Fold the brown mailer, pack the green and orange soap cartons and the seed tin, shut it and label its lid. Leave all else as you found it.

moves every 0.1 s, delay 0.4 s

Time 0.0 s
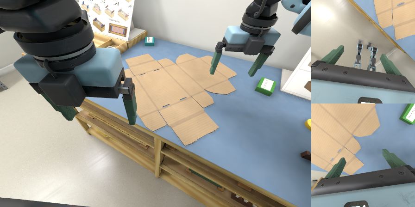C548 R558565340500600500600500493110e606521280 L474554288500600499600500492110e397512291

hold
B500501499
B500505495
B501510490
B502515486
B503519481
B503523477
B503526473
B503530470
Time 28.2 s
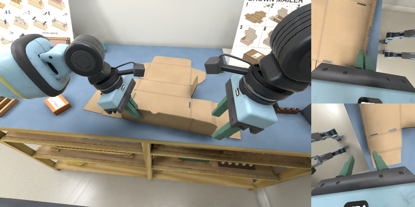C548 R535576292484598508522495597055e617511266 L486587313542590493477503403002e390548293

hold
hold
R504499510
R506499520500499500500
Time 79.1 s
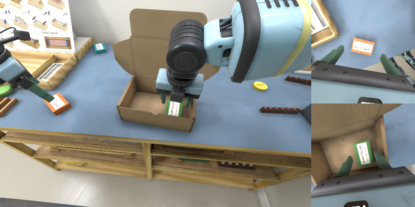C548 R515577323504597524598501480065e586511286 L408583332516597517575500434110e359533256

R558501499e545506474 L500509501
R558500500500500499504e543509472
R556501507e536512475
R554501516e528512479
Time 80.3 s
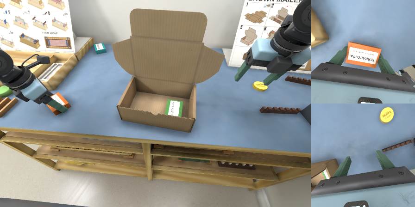C548 R579569338504597523598501480076e623518263 L409597334516597518575500434085e360536258

R536501521
R526500516
R514499509
hold
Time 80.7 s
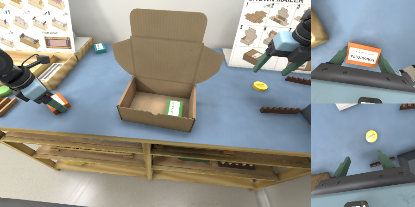C548 R600569350504597524598501479079e623521264 L409597334516597518575500434085e360536258

hold
R499500500500500500500
R500500500
hold
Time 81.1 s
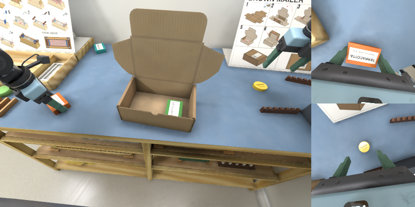C548 R607570355504597524598501480079e622523266 L409597334516597518575500434085e360536258

L500497500
L500485499
L500470499e500490497
L499456498
L501448498
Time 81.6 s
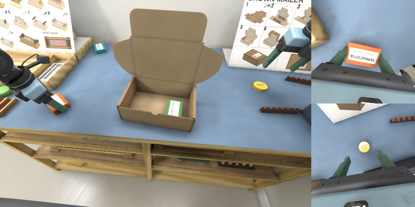C548 R607570355504597524598501480079e622523266 L409596334516597518575500434085e360536258

L512454498500497500500
L527465500500494500500
L542481502500491500500e515483522
L553494504500490500500e520482528
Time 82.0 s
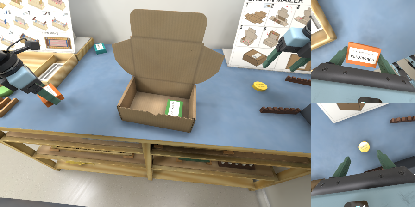C548 R607570355504597524598501480079e622523266 L409582333516597518575500434085e360533257

L556500505500489500500e525483532
L557500505500489500500e529482533
L557500505500489499500e533483533
L557500504500489499500e536485532
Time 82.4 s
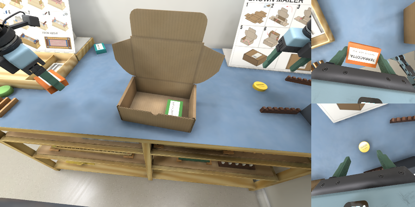C548 R607570355504597524598501479079e622523266 L425570334513597520582500443085e366525266

L556500504500489500500e540486531
L557499505500489500500e544487530
L557499505500489499500e547487527
L556501504501489499500
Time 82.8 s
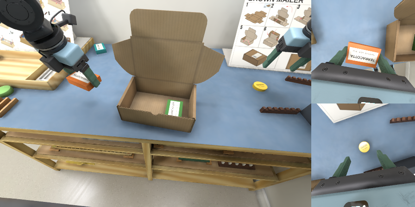C548 R607570355504597524598501480079e622523266 L450570336510597521591500458085e380518280

L554502503501491500500
L550504501500494500500
L541505499e536498511
L530505498e527499507
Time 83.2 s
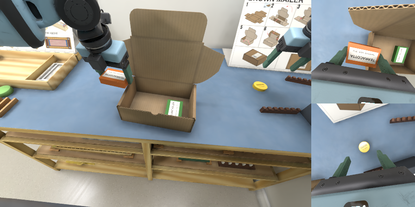C548 R607570355504597524598501480079e622523266 L472570337507597522596500472085e395513290

L516502499e514499503
hold
hold
L499500500
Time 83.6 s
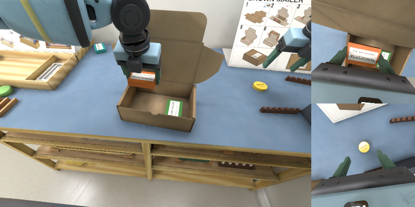C548 R607570355504597524598501480079e622523266 L491572337505597523598500479085e414512298

L500502500
L501515501500499500500
L501529501
L501540502
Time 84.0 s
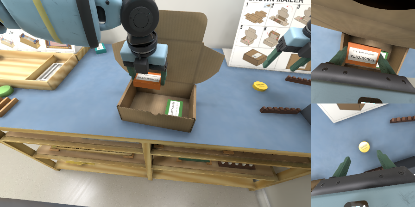C548 R607569355504597524598501480079e622523266 L494572337505597523598500479085e418511298

L501541503e503517506
L500534502
L500524501
L500514501
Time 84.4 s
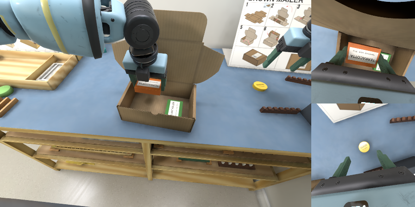C548 R607570355504597524598501480079e622523266 L494583338505597523598500480085e419517301

L500507501500500500509
hold
hold
L500500500
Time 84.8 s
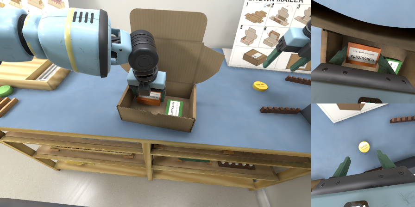C548 R607569355504597524598501480079e622523266 L494595338505597523598500480085e420522302

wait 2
R501512502e499500502 L500486500
R501525505e499506503 L500470499
R502537507 L500455498
R503544507 L497449496500500500500
R502542506 L486454492500499500500e484477488
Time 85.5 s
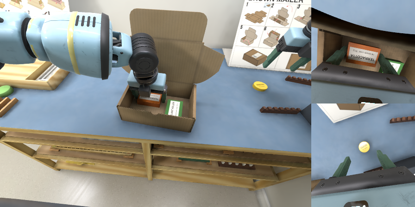C548 R607569355504597524598501480079e622523266 L494595339505597523598500480094e420523302

R501535505 L472466485e472481485
R500525503 L459480479499498500500e460488482
R500516502500500500469 L451491477499497500500e453495479
R500508501 L448497476499496500500
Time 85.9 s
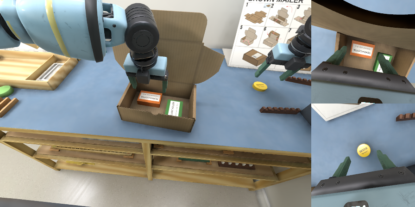C548 R608584357504597523598501480079e621528268 L494578338505597523598500480094e418515300

L448498475498496500500
L448497475498497501500
L448497476498497501500
L452498478499497500500
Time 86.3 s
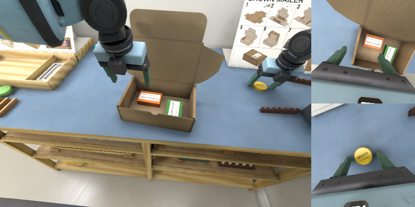C548 R608596359504597523598501480063e621533270 L475568329504597523599500483094e397509289

L458498481499497500500e465518471
L467498485499498501500
L476499489499498501500
L488500494
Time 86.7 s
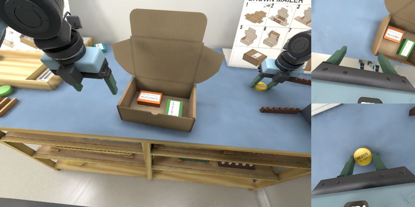C548 R608596359504597524598501480050e620533270 L453566318503598521599499488094e377514276

L497500499
hold
hold
R501487500
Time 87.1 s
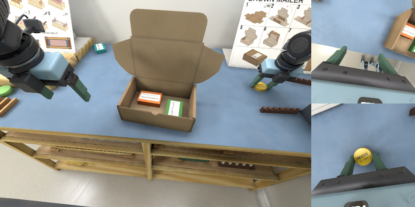C548 R608596359504597524598501480050e620533270 L440566312502598521600500491094e369519268

R500470500
R500453499e499478496
R497447495
R486452486
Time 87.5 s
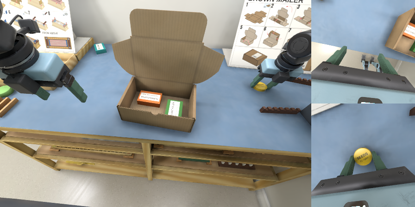C548 R608596359504597523598500480050e620533270 L440566312502598521600500491094e369519268

R474467477
R463482471
R456494467500499500500e508490486
R452500465
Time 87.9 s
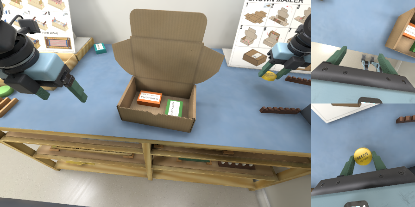C548 R607576357504597524598501479050e621524267 L440566312502598521600500491094e369519268

R452500465
R452500465
R452500465e496490500
R451500464
